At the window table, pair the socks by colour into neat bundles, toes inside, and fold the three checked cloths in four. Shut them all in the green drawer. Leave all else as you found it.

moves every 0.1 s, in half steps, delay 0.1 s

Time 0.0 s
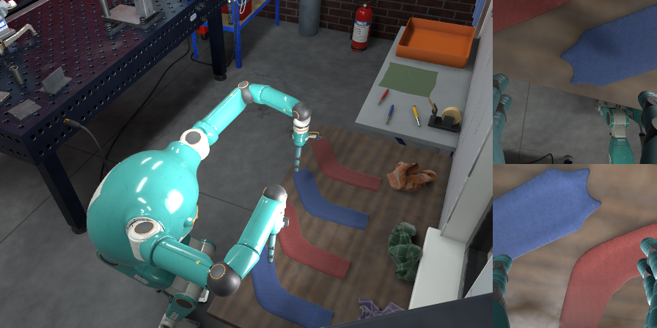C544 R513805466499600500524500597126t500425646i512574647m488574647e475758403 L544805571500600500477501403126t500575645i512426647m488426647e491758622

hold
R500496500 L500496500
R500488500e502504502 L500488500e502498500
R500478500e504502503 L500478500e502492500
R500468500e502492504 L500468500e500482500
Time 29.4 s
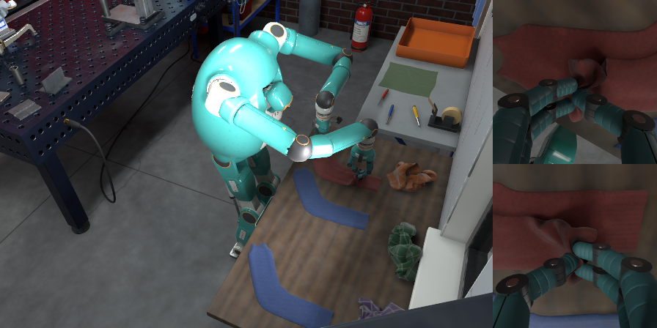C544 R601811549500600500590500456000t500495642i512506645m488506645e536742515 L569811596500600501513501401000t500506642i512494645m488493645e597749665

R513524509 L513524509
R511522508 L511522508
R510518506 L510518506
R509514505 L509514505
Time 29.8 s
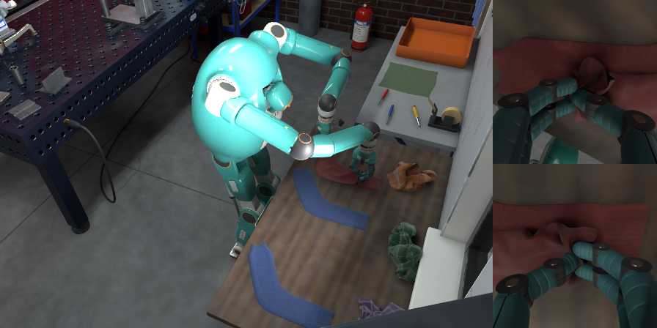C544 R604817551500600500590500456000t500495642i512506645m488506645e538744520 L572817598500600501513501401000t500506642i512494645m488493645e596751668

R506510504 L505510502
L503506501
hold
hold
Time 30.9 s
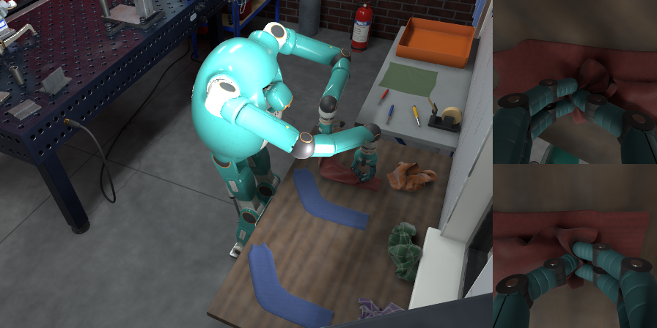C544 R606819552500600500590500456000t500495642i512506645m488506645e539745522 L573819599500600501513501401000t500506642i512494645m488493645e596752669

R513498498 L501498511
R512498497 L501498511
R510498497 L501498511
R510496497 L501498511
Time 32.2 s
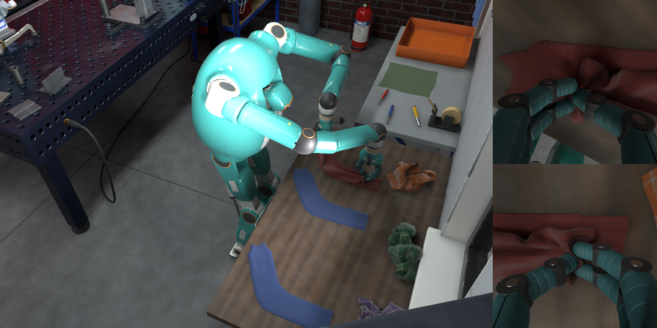C544 R610818551500600500590500456000t500495642i512506645m488506645e541744527 L574818604500600501513501401000t500506642i512494645m488493645e596750674

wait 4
R500504500 L500504500
R500508500 L500508500t500486492i500512494m500513494
R502508499t500511495i500490496m500490496 L501508502t500489495i500509496m500510496
R504506498t500501500i500499500m500499500 L500506504t500490496i500508497m500509497
R504502498t500493503i500505502m500505502 Lt500494498i500504498m500506498
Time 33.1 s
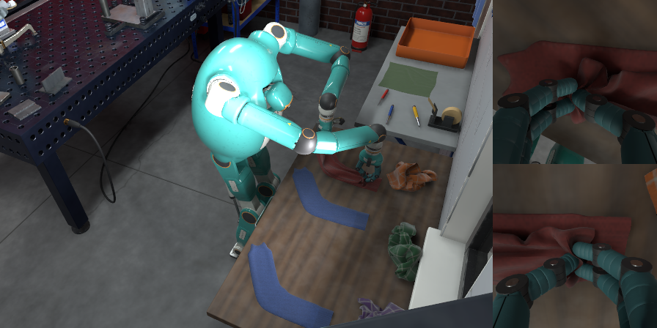C544 R611819551500600500590500456000t500495642i512506645m488506645e542745527 L574819604500600501513501401000t500506642i512494645m488493645e596751674

R504500500t500489503i500508502m500508502 L500502504t500503501i500497500m500498500
R506500499t500488503i500510501m500509501 L500500504t500509502i500492501m500493501
Rt500494501i500506500m500505500 L499500507t500509502m500493501
R504500498t500495500i500505500m500504500 Lt500512502i500491501m500491501
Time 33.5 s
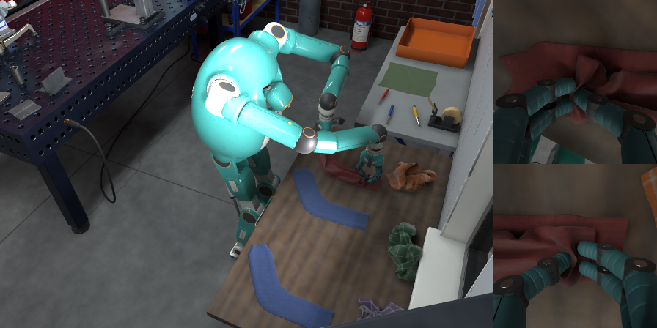C544 R612819550500600500590500456010t500486645i512513647m488513647e542745528 L574819604500600501513501401000t500509644i512491645m488491645e596751675

R505500497i500503500m500503500 L500500504t500510502m500495501
R505500497t500496500i500504500m500504500 L500500504t500511501i500494500m500494500
R504500498t500497500i500504500m500504500 L500500504t500509500m500495500
R504500498t500496500i500505500m500505500 L500502504t500509500i500495501m500495500
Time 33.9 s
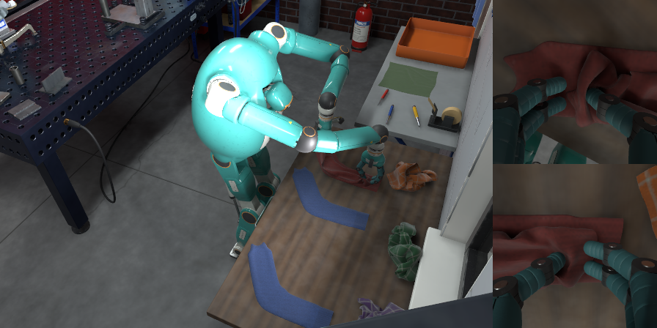C544 R612819550500600500590500456019t500481646i512517647m488517647e543745529 L573819606500600501513501401021t500521646i512483646m488483647e595751676

R505500497t500496500 L498502505t500508500i500495501m500495500
R505500497t500495500i500504500m500505500 L498500505t500503500i500495500m500496500
R504500498i500503500 L500500504t500503500i500494500m500494500
R504500498t500495500i500505500m500505500 L500500504t500501500
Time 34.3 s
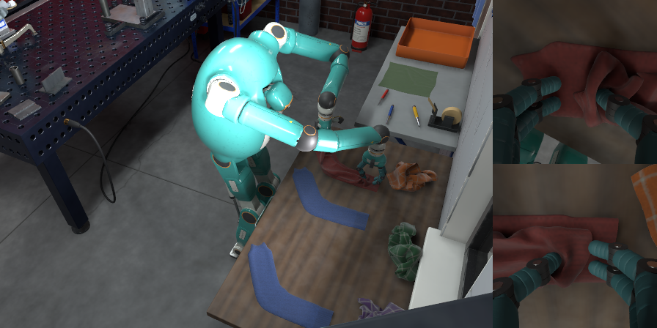C544 R613819549500600500590500456029t500477646i512522647m488522647e543744531 L573819607500600501513501401036t500530646i512477647m488477647e595751677

R504500498 L500500504t500503499i500495500m500494500
R504500498t500495500i500505500m500505500 L500500504
R505500497 L500500504t500504499i500495500m500495500
R505500497t500495500i500505500m500505500 L498500505t500502500
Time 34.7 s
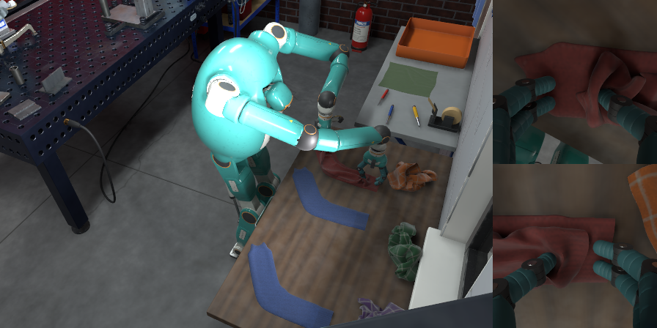C544 R614819549500600500590500456038t500472646i512527647m488527647e544744532 L573819608500600501513501401044t500532645i512472647m488471647e595751678

R504498498 L498498505t500502501i500495500m500495500
R504490498t500495500i500505500m500505500 L500490504
R502478499 L501478502t500503500i500495500m500495500
R502464499t500495500i500505500m500505500e502476486 L501464502t500503500i500496500
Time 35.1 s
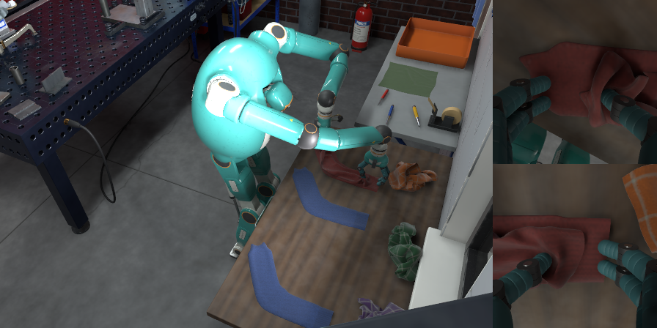C544 R615819549500600500590500456048t500467646i512532647m488532647e544744533 L573818609500600501513501401051t500535646i512467647m488467647e595750679

R500456500 L498456501t500503500i500496500m500496500
R500454500t500495500i500505500m500505500 L500454500t500503500i500496500m500496500
R500454500 L500454500t500504500i500496500m500496500
R500454500t500495500i500505500m500505500 L500454500t500505500i500495500m500496500
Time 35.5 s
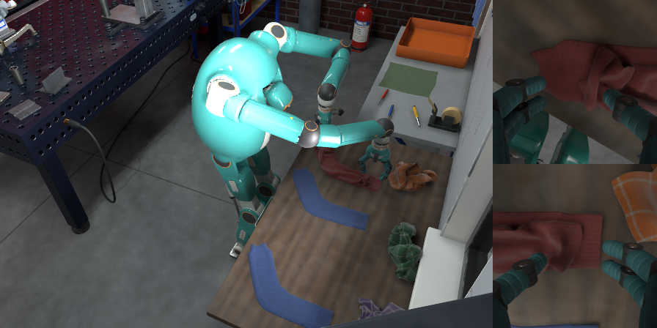C544 R616810549500600500590500456058t500462646i512536647m488537647e544739529 L573810609500600500513500401059t500538646i512463647m488462647e597746679

R500454500i500504500 L500454500m500497500
R499462498t500496500i500504500m500504500 L500464500t500503500i500497500m500497500
R498474501t500498500 L500474500i500498500
R498486501 L498486501500500500500
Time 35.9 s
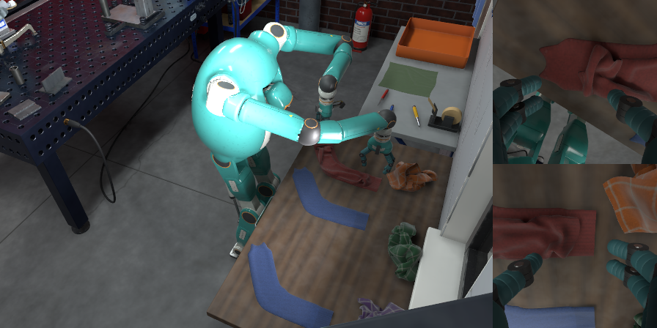C544 R616800548500600500590500456067t500457646i512541647m488541647e544734527 L573800609500600500514500401067t500543646i512458647m488459647e598741679

hold
hold
hold
L502504499t500499500i500501500m500501500
L503508496t500496500i500504500m500503500
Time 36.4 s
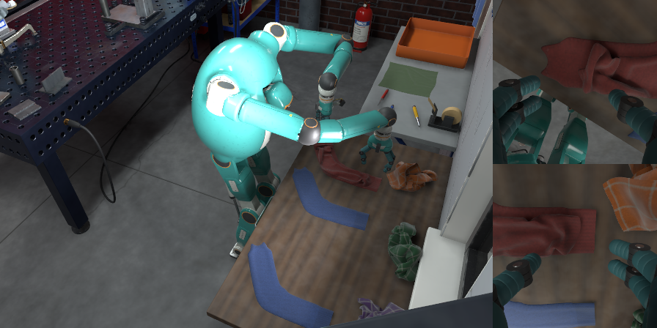C544 R615798549500600500590500456069t500456646i512542647m488543647e544733526 L573798609500600500514500401069t500544645i512457647m488458647e599740679

L502512495500502500500t500493500i500505500m500505500
L501516493500504500500t500497500i500503500m500503500
L503518492500504500500t500496500i500503500m500504500
L503518492500504500500t500489498i500509499m500509499
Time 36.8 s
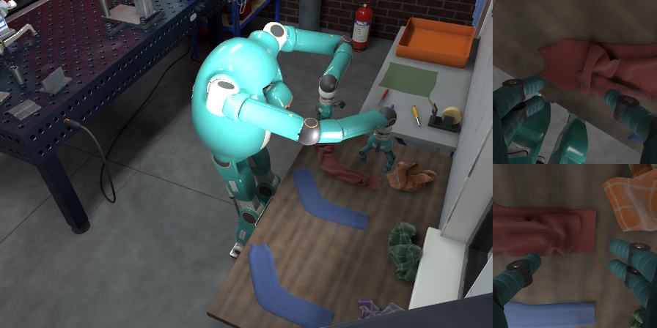C544 R615798549500600500590500456069t500456646i512542647m488543647e544733526 L573801608500600500512500401061t500539646i512461647m488461647e598741678

L501516493t500498500i500501500m500501500
L501516493500504500500t500491499i500507499m500507499
L503516492t500500501i500503501m500503501
L503518492500502500500t500495500i500505500m500505500
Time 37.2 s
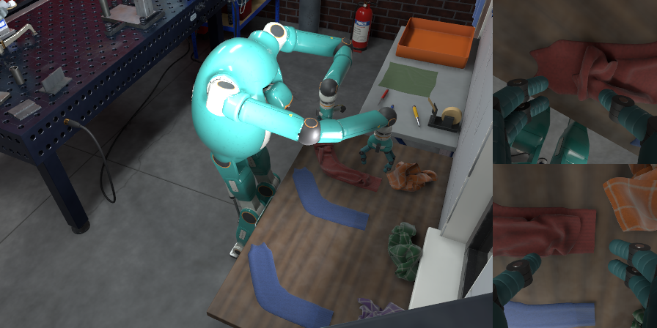C544 R615798549500600500590500456069t500456646i512542647m488543647e544733526 L574805606500600500509500400050t500533645i512466646m488466646e598743676

L503518492498504501500t500499500i500502500m500502500
L503516492t500495499i500503499m500503499
L501516493500504500500t500488497i500509498m500509498
L501516493t500497500i500504500m500504500
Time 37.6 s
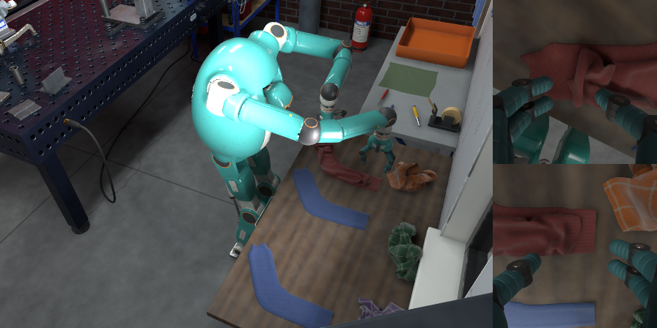C544 R615798549500600500590500456069t500456646i512542647m488543647e544733526 L574808605500600500507500400042t500529645i512470646m488470646e598745675

L502518495500502500500t500501501i500500501m500500501
L501520497t500497500i500503500m500503500
L500522500t500502501i500501501m500501501
L500522500t500497500i500503500m500503500
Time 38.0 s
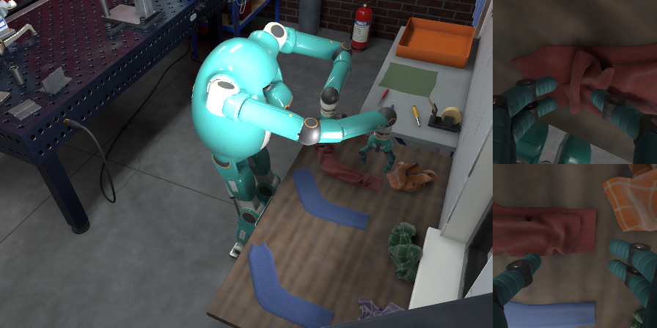C544 R615798549500600500590500456069t500456646i512542647m488543647e544733526 L575812603500600500505500400034t500525645i512474646m488474646e597747674

L502522499t500503501i500499501m500499501
L500520500
L500518500i500499500m500499500
L500512500
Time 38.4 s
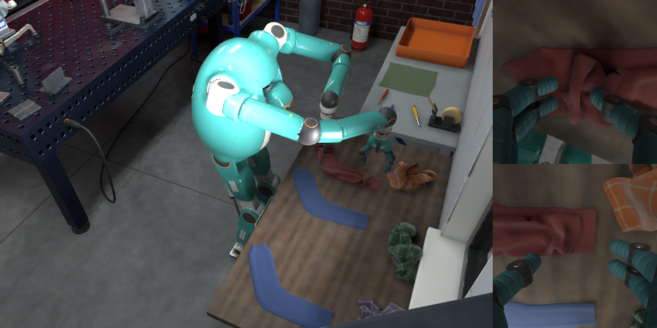C544 R615798549500600500590500456069t500456646i512542647m488543647e544733526 L575817603500600500505500400032t500525645i512475647m488475647e596750674

L500506500t500501500
hold
hold
hold
